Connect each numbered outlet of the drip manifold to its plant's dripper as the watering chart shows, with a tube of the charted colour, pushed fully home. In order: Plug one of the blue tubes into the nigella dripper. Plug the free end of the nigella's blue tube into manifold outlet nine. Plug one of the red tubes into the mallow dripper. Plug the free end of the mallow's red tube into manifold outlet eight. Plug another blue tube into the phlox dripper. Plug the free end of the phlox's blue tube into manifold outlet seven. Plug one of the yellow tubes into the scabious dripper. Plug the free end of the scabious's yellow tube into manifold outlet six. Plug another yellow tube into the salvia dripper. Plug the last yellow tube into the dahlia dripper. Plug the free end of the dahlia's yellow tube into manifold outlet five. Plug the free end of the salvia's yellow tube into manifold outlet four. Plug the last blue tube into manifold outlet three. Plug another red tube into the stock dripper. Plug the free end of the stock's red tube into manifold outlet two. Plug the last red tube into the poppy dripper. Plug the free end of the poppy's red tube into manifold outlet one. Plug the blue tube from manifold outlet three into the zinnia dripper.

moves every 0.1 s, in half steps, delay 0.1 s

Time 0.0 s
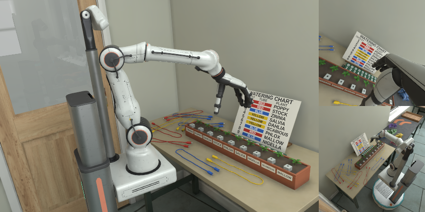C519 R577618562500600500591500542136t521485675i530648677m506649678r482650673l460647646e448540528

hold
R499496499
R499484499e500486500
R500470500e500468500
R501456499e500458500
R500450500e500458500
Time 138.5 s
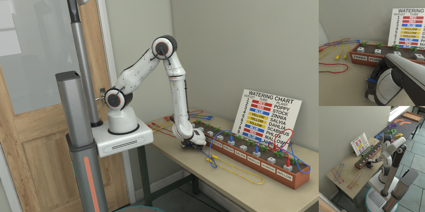C519 R526691606474584548587499549001t526548655i526579657m509562605r486557594l470555584e503538559

Rm500500495r500500496l501501496
Ri502487493m500500496r500500496l501501496
Rm500500496r500500496
Rm500500496r500501496l500501497
Rm500500496r500501496l500501497
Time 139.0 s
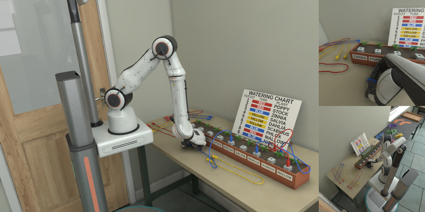C519 R526691606474584547587500549000t526550654i526577656m509562597r486557587l470556577e503538559

R499498501t500518492i503484491m500500496r500501496l500501497
R499492501t501518492m500500496r499501497l500501497
R500480500t501517492i502484491m500501497r499501497l500501498
R499466499t501513494i499488494m500501497r499502498l500501498
R498446490499500499500t500509496i498492496m500502498r500502498l500501499
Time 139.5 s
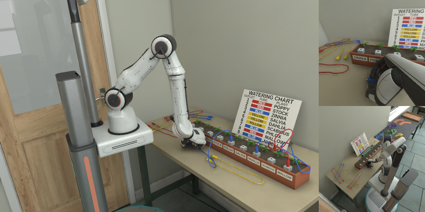C519 R526689606474584547587500549000t525550655i530577656m509563590r486558581l469558573e502536560

R498418476497498494500t501510496i500491496r500502499
R508398469496496490500t501512495i501489495r500502499
R521390473494496489500t501514494i502487493
R534392480493496487500t502515493i503486492
R542392479493498485500t502517491i503484490
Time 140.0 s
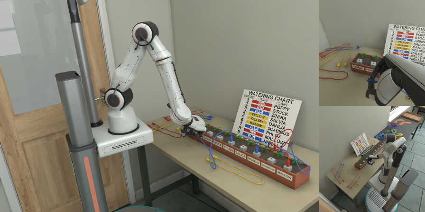C519 R529667601479587544587495550000t524550655i526577657m509565588r486561579l469559572e480519564

R546396475490502482500t502519490i503483489
R552400469488506478500
R556406465485508475500
R562414457483512472500t504518491
R566422452483514469500
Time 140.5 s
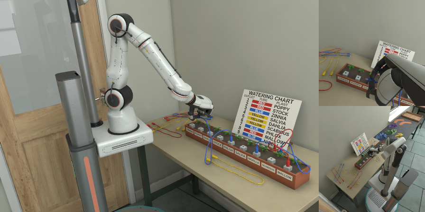C519 R543640592499594534586484548000t523551654i527577657m509565588r486561579l469559572e453509572

R570430451483516469500
R573436448483518469500
R574440449481518471500
R576442448480518469500
R578444448478518471500
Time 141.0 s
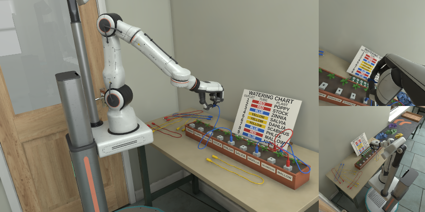C519 R563621577529595516586467539000t524550654i527577657m509565588r486561579l469559572e442508576

R581448448480520472500
R583452449480520475500
R585462449478520476500
R591470452478518479500
R591484455478518482500
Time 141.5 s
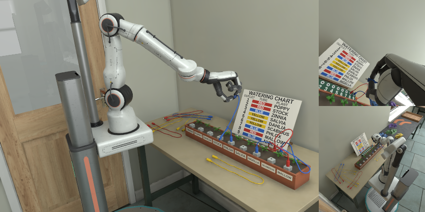C519 R587607561551586491583454531000t524550654i527577657m509565588r486561579l469559572e446508575

R591496457479518485500
R593508462479518488500
R590520470479518493500
R586532477480518498500
R576540485480518500500
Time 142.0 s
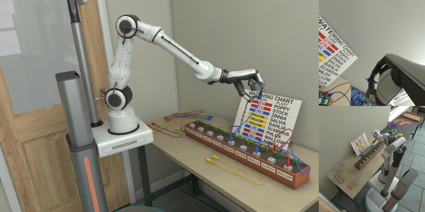C519 R613606549555577467584452527000t524550654i527577657m509565588r486561579l469559572e466512572

R566548492480518503500
R552558503483516506500
R540570513483516509500
R526578525485516513500
R515586534483516517500
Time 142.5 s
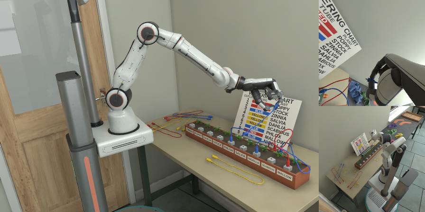C519 R630620546543574449590461519000t524550654i527577657m509565588r486561579l469559572e488523574

R503596540483516520500
R495608543483518523500
R491612541485518524500
R488610538488516524500
R488604530489514523500
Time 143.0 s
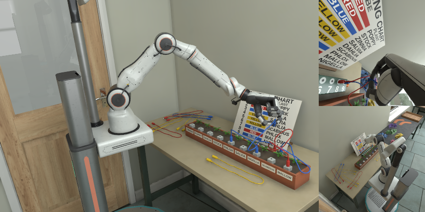C519 R631644555521573435598480509000t524550654i527577657m509565588r486561579l469559572e505538584

R489592523492512520500
R490574516495510514500
R493552510496506510500
R494528506
R497508500t503516493i502484490
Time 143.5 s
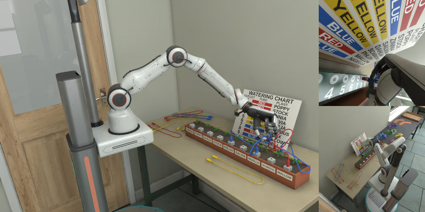C519 R627670561498570428600499497000t524550654i527577657m509565588r486561579l469559572e516555591

R497500500500500500500t503514494i502485491
Rt502510496i500489494r499501499
Rt501508496i497491494
Rt502508496
R499498499i501492495
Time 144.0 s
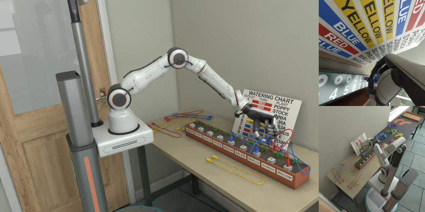C519 R627671561498569428600500497000t524550655i528577657m509565588r486561579l469559572e517556591

hold
hold
R497506497t501507497
R499514496i501493495
R498516493t501507498
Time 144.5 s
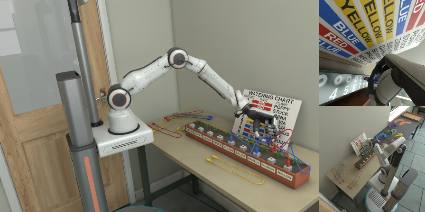C519 R627672561498570428600500497000t525550655i527577657m509565588r485562579l469559572e517557591

R500514494i501493496
R499514496t501506498
R499512499
R497506497
R500500497
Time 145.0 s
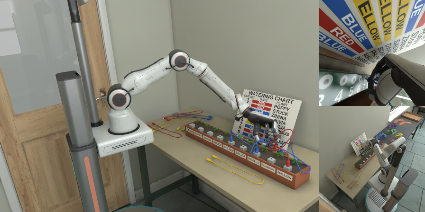C519 R627676560498570428600500497000t525550655i527577657m509565588r485562579l469559572e519560591

R500500500
R499502504
R496502507
R497502509t501507497i501492495m500499501r500500501
R496504510t501509496i501491494
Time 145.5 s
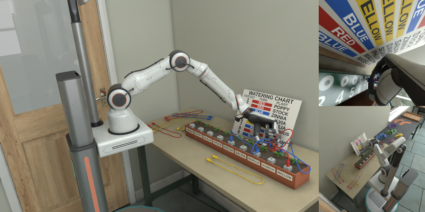C519 R627677560498569428600500497000t524550655i527577657m509565588r485562579l469559572e519560591

R496504510t502510496i502489494
Rt502511496i502488493
Rt502513495i502487492r500500499
Rt503513494i503486491
Ri503486491
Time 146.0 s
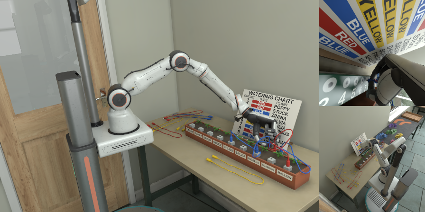C519 R627677561498569428600500497000t523550655i526578657m510564589r486561580l469559572e519561591

hold
R494504503t503519491i502480487m500500501r500500501l501500501
R496502504t505526486i506475482
R497502506t505527485i506474481
Rt505528485i506473481m500500499r500500499
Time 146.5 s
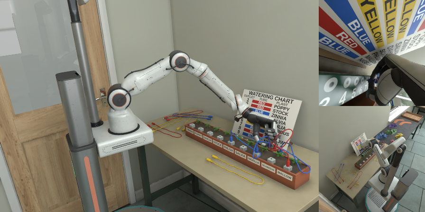C519 R627677561498569428600500497000t523550655i526578657m510564590r486561580l469559572e519561592

hold
R496508504
R496512504
R496516504
R493518504
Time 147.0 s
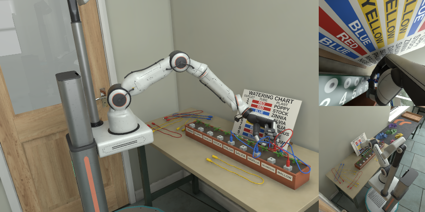C519 R627678562498569428600500497000t523550655i526578658m510564589r486561580l469559572e519561592

R492516506
R492516506i506472480
R493516507
R494516506
R497516503
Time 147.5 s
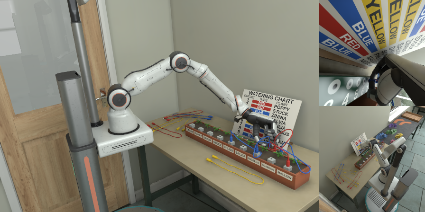C519 R627679562498569428600500497000t521551655i526578658m510564589r486561580l469559572e519562592

R497510503
hold
R494508503
R494502503
R496500501i507471478
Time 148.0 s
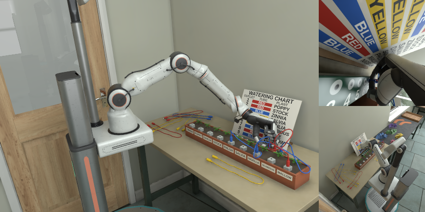C519 R627680562498569428600500497000t521551655i526578658m510564589r486561580l469559572e519562592

hold
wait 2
Rt505520491i505479486
Rt501506498i501493497
R497500500t500499500i500501500
Rt500498500
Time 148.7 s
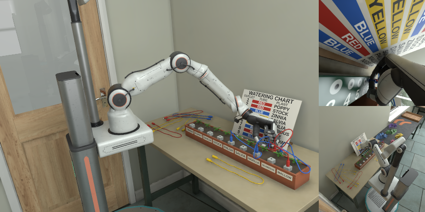C519 R627680562498569428600500497000t522551655i526578658m510564589r486561580l469559572e519562592

Rt500497500i500502500
Rt500497500i500503500
Rt501494499i499509499m500499503r500499502l500499502
Rt502497500i499509499m500499508r500496505l501497504
Rt502500500i499506499m499499508r500496506l501497508
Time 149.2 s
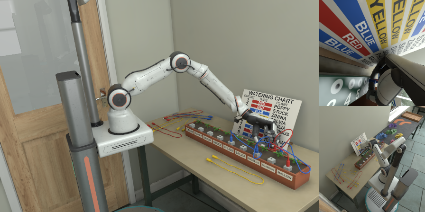C519 R627680562498570428600500497005t522546655i526583658m510563590r486561580l469559573e519562592

R499494501t501501500m499500509r500498508l501499505
R500482503t501496500i499507499m500500508l500500503
R500470506i499507499m500500503r500501505l500500502
R499466507i499506499m500500503r500500503l500500502
R499466507i500502500m500500503r500500503l501500502
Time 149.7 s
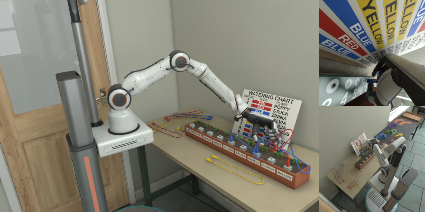C519 R627677563498569428600500497014t524542655i524594656m509562603r486557590l469556580e518560592

R499466507i500498501m500500503l501500502
R497462509501498499500i500497501l501500502
R485436516507494493500
R466408523513488487500l500499501
R455398523517482483500
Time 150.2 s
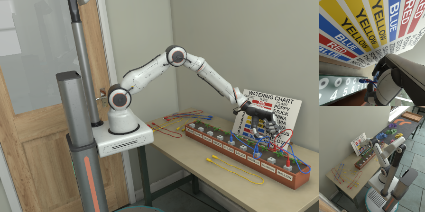C519 R626666566501571430600498500016t524541655i524594657m509562605r486557594l470556584e514551592

R449406521522480483500
R445422514524480484500
R441436507522480485500
R436452500522482488500
R438464495521484493500
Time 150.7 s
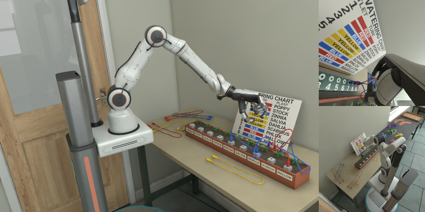C519 R615642572527580446596479517015t524541655i524593657m509562605r486557594l469555584e491525585

R438472493520486494500
R436478491518488495500
R438482490518488498500
R439486488517488500500
R440488487517488500500
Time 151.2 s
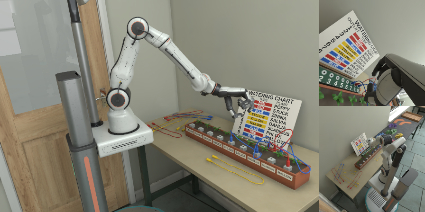C519 R599635573540585465591468526015t524541655i524593657m509562605r486557594l469555584e472514579

R438488487517488503500
R439488488517488505500
R442490488517488505500
R443492487517490508500
R442496485516490510500
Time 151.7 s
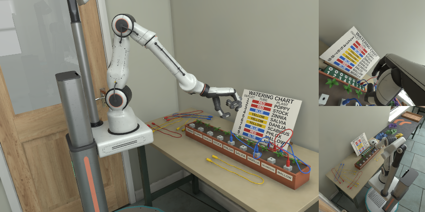C519 R583632571542589483588464532015t524541655i524593657m509562605r486557594l469555584e457510575

R443500484516490512500
R444508480517488514500
R444516474517486517500
R446528467519484524500
R451548456523482531500
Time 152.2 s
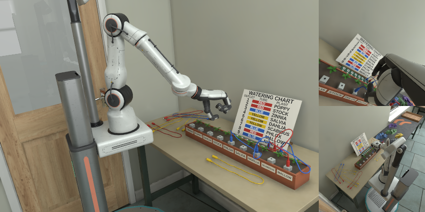C519 R567633567535594500587468537015t524541655i524593657m509562605r486557594l469555584e450509573

R457566444526480536500
R468578444525480538500
R482584449520480536500
R491590458519482535500
R495594465517482531500
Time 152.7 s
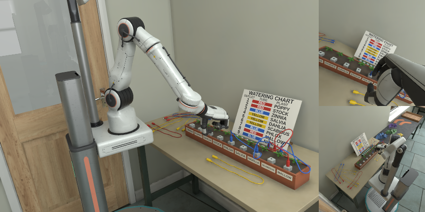C519 R556648557508597523587482546015t524541655i524593657m509562605r486557594l470555584e470516557

R501592473515484528500
R504592482513486524500
R507582487510490518500
R507566493506494514500
R504548496503496508500
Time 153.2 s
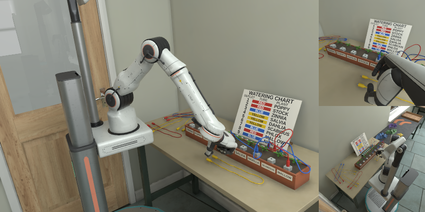C519 R554675549475589538581497559015t524541655i524593657m509562605r486557594l470555584e494539538

R501524499
hold
hold
R499498501
hold
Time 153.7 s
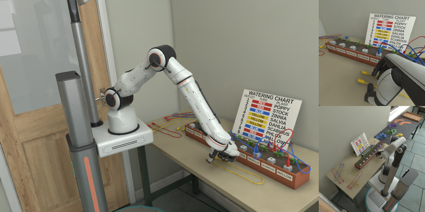C519 R555682549471587539580500560015t524541655i524593657m509562605r486557594l470555584e499546536

hold
hold
hold
R497498503
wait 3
R482504522
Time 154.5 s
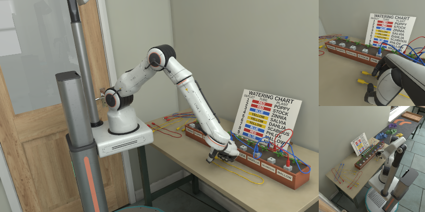C519 R555682549471588539580500560015t524541655i524593657m509562605r486557594l470555584e499546536

R464510543
R454512553
R457512550500502500500
R457514547
R460514545
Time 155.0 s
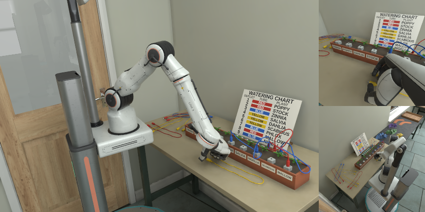C519 R546685560472588539581500559015t524541655i524593657m509562605r486557594l470555584e497542539

R475520529
R493524510
R508518489
R518506478
R522500474
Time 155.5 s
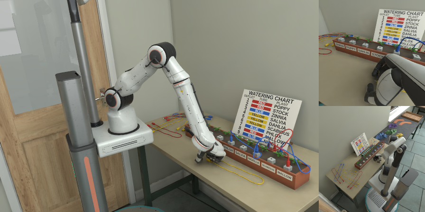C519 R543690563472588539580500559015t524541655i524593657m509562605r486557594l470555584e499543539

R521500476
R519502480i500499500
R517502486
R508504491
R501506499i500499500
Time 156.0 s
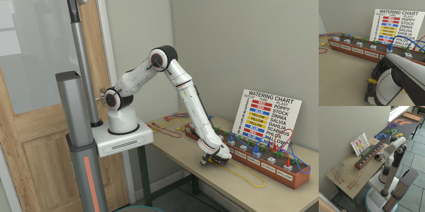C519 R548690558472588539580499560015t524541655i524592657m509562605r486557594l470555584e500547537

hold
Rt500504500i500495500
R497504500i500495500
Rt500504500i500495500
Rt500503500i500495500
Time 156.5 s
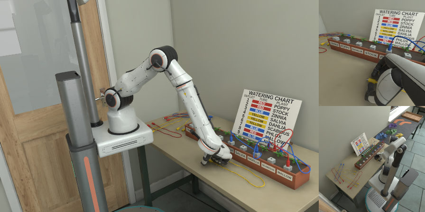C519 R549690558472588539580499560010t524544655i525589657m509562605r486557594l470555584e501547537

Rt500503500i500495500
Rt500503500i500495500
Rt500503499i500495500
Rt499504500i500496501
Rt499504500i500495500
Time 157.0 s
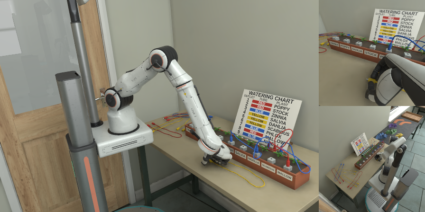C519 R549691557472588539580499559002t525548655i526581657m509562605r486557594l470555584e501547537

Rt500501499i501498498
Rt500506496i501493495m500500497r500500497l501501498
Rt501512494i502488493m500499495r500500496l501501496
Rt501513494i502487493r500500496
Rt502514494i503487494m500500495r500500496l501501496
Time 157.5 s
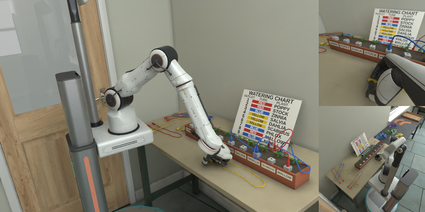C519 R549691557472588539581499559000t525550654i526578655m509561601r486557590l470556581e501547537

Rm500500495r500500496l501501497
Rm500500496r500501496l501501497
Rm500500496r500501496l500501497
Rm500500496r499501496l500501497
Rm500500496r499501496l500501497
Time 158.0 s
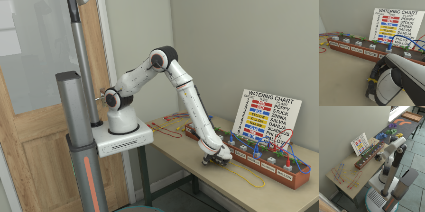C519 R549691557472588539581500559000t525550654i529578656m509561594r486558584l470558576e501547537

Rm500501497l500501497
Rm500502498r500502498l500501498
hold
R497500503m500502498r500502498
R499498501t501509496i499492496m500501499r500501499
Rt500501499i500499499m500499500r500499500
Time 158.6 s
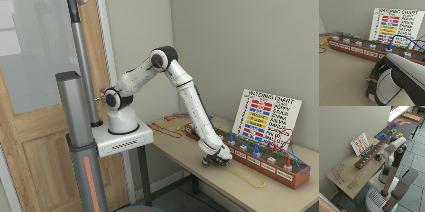C519 R549691557472588539581500559000t525550654i529578656m509564590r486560580l469559573e501547537

Rt500499500i501501500m500499501r500499501
Rt500499500i501501500m500499501
Rt500498500i500502500
Rt500497500i500502500
Rt500494501i499509500m500499505r500499503l501498503
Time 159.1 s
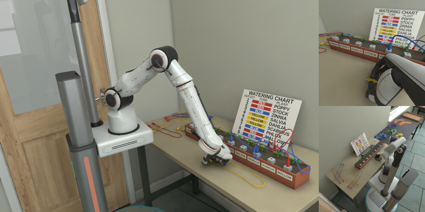C519 R549691557472588539580500559002t525548654i528580656m509563590r486559581l469559573e501547537

Rt500495500i498508500m500499508r500496505l500498505
Rm500500509r500498508l501496505
Rt499498500i498501500m500500509l501498506
R499498499r500500503l500500505
R501496496i499500500m500500504r500500503l500501504
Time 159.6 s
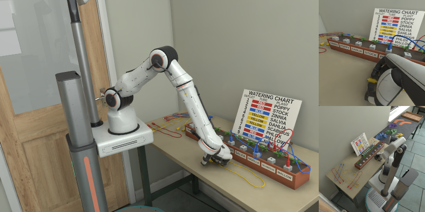C519 R549691557472588539580500559011t525543654i526588656m509562601r486557588l470555579e501547537

R503496494r500500503l500500503
R501502499t500502500
R500504500t501503500r500500502
Rl501500501
R499502501i500499500
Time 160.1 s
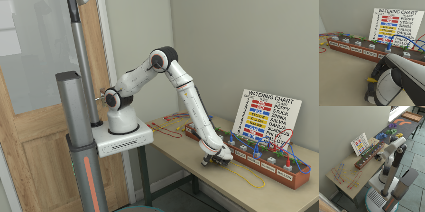C519 R549691556471588539580500559010t525544654i525588656m509562605r486557592l469556584e501548536

Rt500505498i501495498m500500498r499501498l501500498
Rt500510497i501490496m500500495r500500496l501500496
Rt501514495i502487494r500500496
Rt501511496i502489496m500500495r500500496l501501496
Rt500506498i501494498m500500496r500500496l501501496
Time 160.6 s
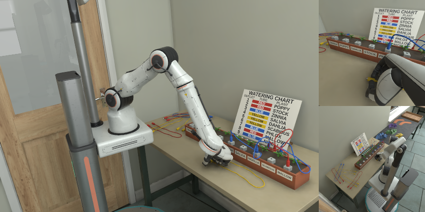C519 R549691556471588539580500559000t525551652i526581653m509562601r486557590l470556582e501548536

Rt499502500i500497500m500500496r500501496
Ri500498500m500500496r500501496l500501497
Rt500502499m500500496r499501496l500501497
Rt501504498i501496499m500500496r499501496l500501497
Rt501506497i501494497m500501497l500501497
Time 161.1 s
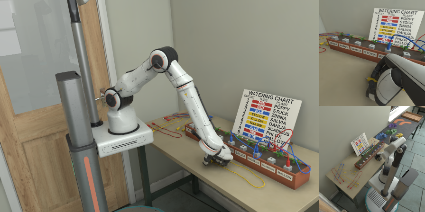C519 R549691556472588539580500559000t525552653i526581654m509562593r486557583l470558576e501548536

Rt500507497i501493497m500501497r500502498l500501498
R499496501t501511495i502490495m500502498
R499490501t501513494i502488494r500502499l500501499
R499480501t501510495i502491495m500501499r499502499
R499468501t500509497i501492497m500501499r499502498l500501499
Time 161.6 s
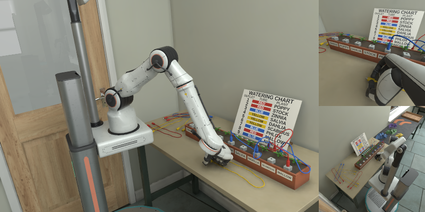C519 R549690556472588539580500559000t525552653i526580654m509564589r486559580l469559573e501547537

R500450494500500497500t500506498i501494498l500500499
R505422480497496492500t500507498i501493498
R511400466494490486500t501509496i502491496r500501500l501499500
R511390460494488483500t501511495i502490495
R511390460493488482500t501513494i502488494m500499501
